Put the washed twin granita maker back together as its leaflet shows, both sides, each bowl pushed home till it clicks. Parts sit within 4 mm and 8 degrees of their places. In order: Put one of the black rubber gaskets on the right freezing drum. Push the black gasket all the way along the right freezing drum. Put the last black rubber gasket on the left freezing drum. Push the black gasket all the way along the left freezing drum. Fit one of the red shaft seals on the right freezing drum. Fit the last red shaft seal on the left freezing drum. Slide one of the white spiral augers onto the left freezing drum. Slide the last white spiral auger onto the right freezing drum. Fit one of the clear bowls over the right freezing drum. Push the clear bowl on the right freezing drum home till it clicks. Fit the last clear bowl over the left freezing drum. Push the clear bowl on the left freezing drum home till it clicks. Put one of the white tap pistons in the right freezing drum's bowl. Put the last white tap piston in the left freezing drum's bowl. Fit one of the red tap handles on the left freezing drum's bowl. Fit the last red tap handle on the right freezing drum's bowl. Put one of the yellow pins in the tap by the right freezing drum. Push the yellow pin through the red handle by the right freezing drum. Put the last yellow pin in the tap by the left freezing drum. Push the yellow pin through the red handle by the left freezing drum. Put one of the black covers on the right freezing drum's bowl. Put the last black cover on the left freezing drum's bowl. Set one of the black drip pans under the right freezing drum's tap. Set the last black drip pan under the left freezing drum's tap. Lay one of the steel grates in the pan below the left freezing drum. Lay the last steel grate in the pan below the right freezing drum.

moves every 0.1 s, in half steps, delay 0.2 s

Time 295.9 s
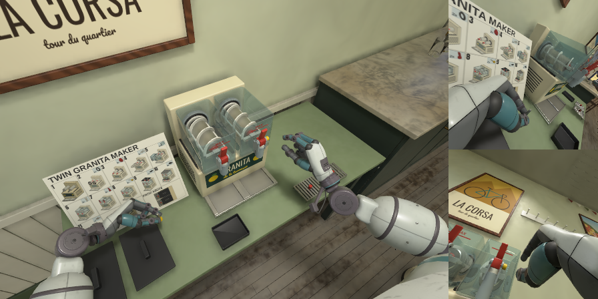C549 R553645383439522576498404527008t521538653i524579655m509554593e684653277 L435688336587550504509492401000t521452653i524431655m509445581e413673197

L578552521500506500500e529524521
L562554516500504500500
L535552508
L512546502
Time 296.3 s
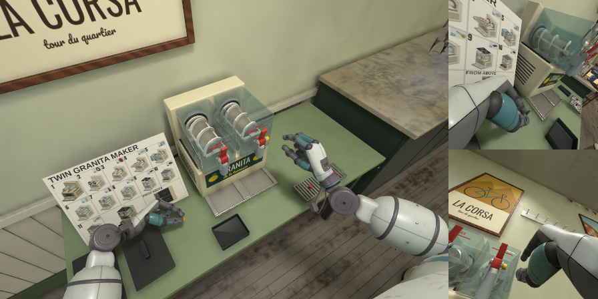C549 R553645384439522576498404527008t521538653i524579655m509554593e684653277 L455701341587549499503492400000t522452653i524431655m509445581e420680202

L498534499
L498520499t501496499i500504499
L500508500t500499500i500501500
Lt500501500i500500499
